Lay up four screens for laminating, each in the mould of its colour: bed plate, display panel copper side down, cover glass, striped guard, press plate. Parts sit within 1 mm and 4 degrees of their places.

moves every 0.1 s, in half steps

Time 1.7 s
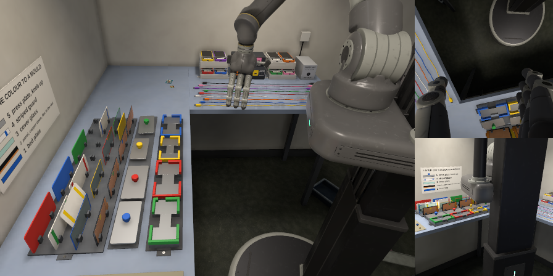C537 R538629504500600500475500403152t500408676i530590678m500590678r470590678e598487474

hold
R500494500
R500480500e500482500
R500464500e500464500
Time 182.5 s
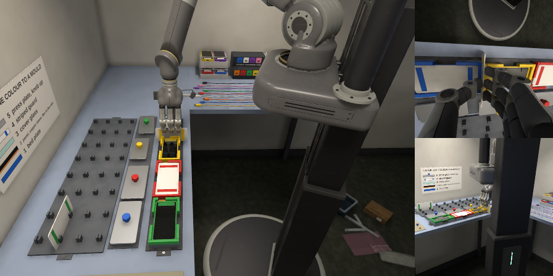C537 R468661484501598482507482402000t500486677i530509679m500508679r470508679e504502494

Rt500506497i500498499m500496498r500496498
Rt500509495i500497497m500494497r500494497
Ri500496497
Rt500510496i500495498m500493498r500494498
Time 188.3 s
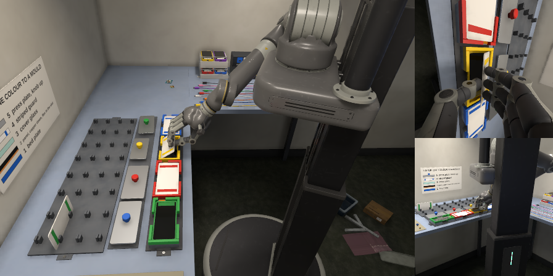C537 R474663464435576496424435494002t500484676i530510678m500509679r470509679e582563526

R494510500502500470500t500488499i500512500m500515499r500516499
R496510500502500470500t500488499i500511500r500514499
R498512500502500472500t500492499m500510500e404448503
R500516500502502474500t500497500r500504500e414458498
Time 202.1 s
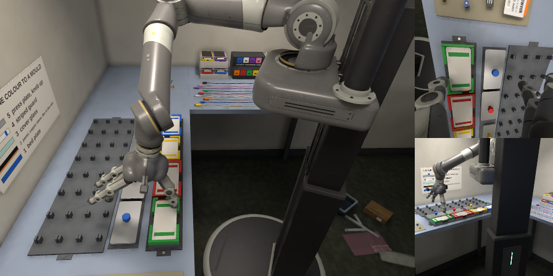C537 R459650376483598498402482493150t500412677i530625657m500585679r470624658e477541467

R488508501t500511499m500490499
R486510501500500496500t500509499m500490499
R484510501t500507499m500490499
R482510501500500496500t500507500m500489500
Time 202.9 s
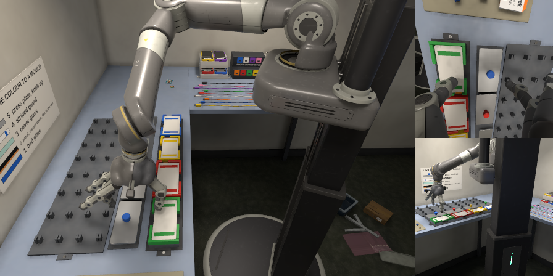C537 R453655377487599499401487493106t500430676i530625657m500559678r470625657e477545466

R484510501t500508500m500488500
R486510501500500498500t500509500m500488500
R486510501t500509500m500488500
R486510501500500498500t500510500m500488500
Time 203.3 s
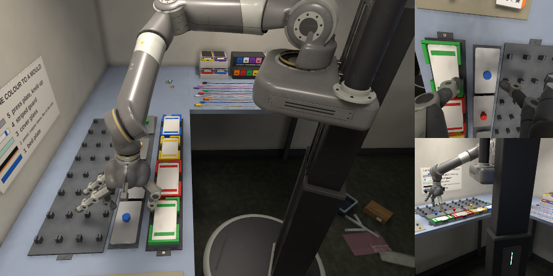C537 R449657377489599499401489493080t500440676i530625657m500543678r470625657e476547465

R488510501t500510500m500488500
R490510499500500498500t500509500m500488500
R490510499t500511500m500495500
R492508499t500511500m500495500
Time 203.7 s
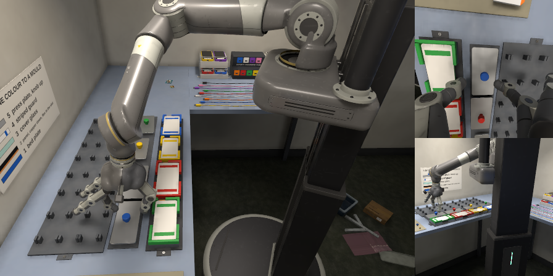C537 R447659377491600500401491493057t500451676i530625657m500532678r470625657e476548464

R492508501t500512500m500497500
R494510502t500512500m500497500
R496508500t500513500
Rt500502499i500499501m500496499r500499501
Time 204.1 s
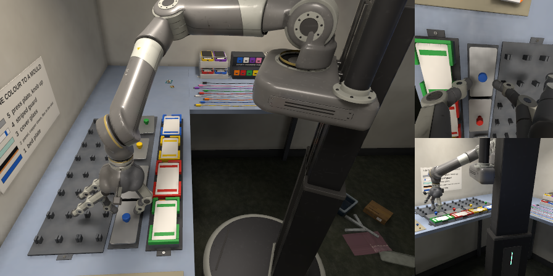C537 R446661377491600500401491493041t500465676i530625657m500529678r470625657e476550463

Rt500504498i500496503m500491498r500497502
Rt500502499i500499500m500499500r500499500
Rt500507499i500498501m500496499r500499501
Rt500502501i500503498m500505501r500503498
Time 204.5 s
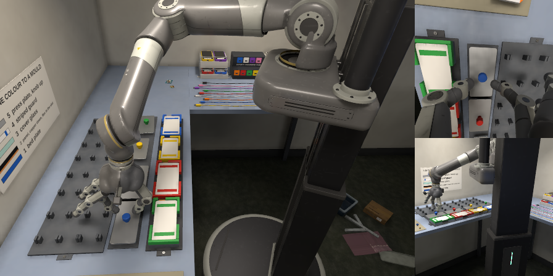C537 R446661377491600500401491493034t500467675i530622659m500525677r470623658e476550463

Rm500501500r500501499
Rt500501501m500504501
Rr500501499
R500508500t500505500m500497501r500503497
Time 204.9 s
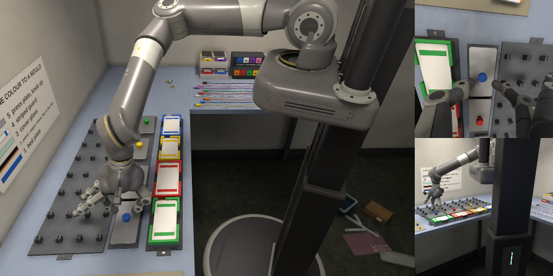C537 R446661377491600499401491493035t500469676i530624657m500528678r470621660e476550463

R500522500t500505500e502520500
R500530500500500498500t500505500m500495500e502526498
R498528502t500505500m500494500e502522498
R500522500t500505500m500495500
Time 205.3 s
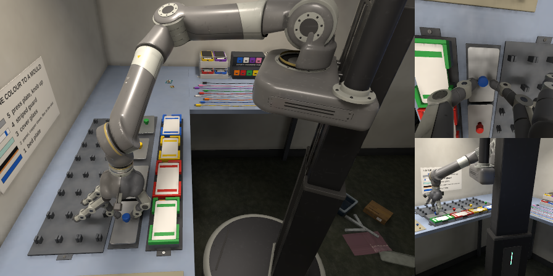C537 R445667377492600500401492493023t500475676i530624658m500521678r470620661e476554463

R500514500t500505500m500495500
R500506500t500501500m500498500
Rt500504498i500499501m500492497r500503497
Rt500508497i500495504m500485494r500499501
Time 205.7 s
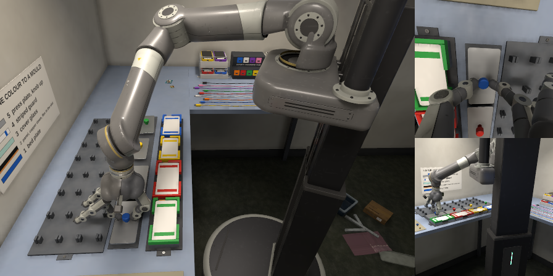C537 R445668377492600500401492493021t500476676i530624658m500520679r470620661e476555462

Rt500511496i500491507m500481492r500495504
Ri500492507r500493505
Rt500511496i500492506r500492506
Ri500492506r500492505
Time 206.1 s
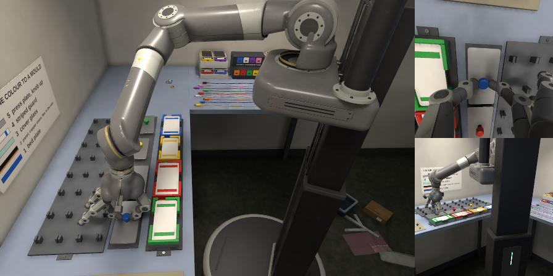C537 R445669377492600500401492493018t500477676i530615665m500519678r470613667e476555462

R500494500i500492505r500492505
R500482500i500492505
R503464510i500493504r500493504
R506448527i500493504r500494503e508466533
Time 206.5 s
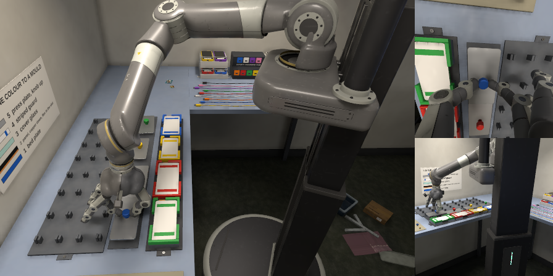C537 R446663378491600500401491493018t500477675i530604672m500519678r470603672e476552463

R512452551e518468555
R520476578i500495502r500496502e531476576
R527496596r500496502e540482585
R527500600i500497501r500496502e546488584
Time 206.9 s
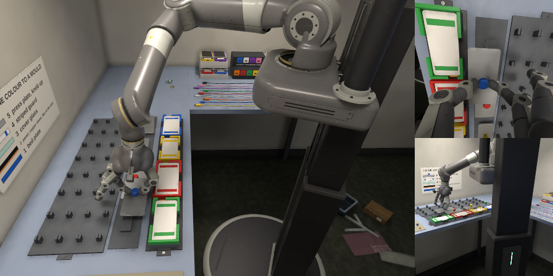C537 R450659396491600499401491493018t500477675i530598675m500519678r470598675e483547479

R527500598i500496502e552488584
R529500600e556486580
R527498600r500498501e561484577
R527498600e565482573
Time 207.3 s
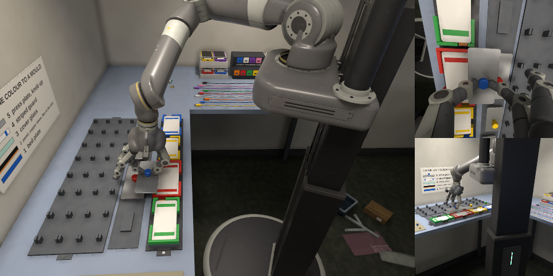C537 R456659418491600499401491493018t500477675i530595676m500519678r470596676e495544497

R527500600e569484569
R523500600e572486563
R521500600e574486560
R519500602e574484552
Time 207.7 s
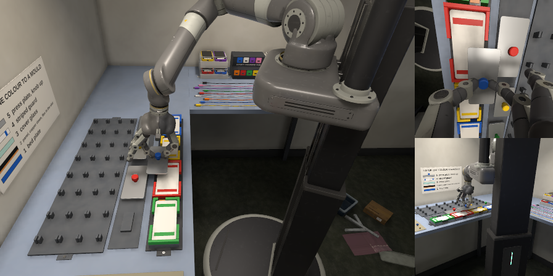C537 R462659440491600499401491493018t500477675i530595677m500519678r470595677e512541512

R515500603e577486548
R511498603e575484542
R509498603e572482535
R507498603e568488529
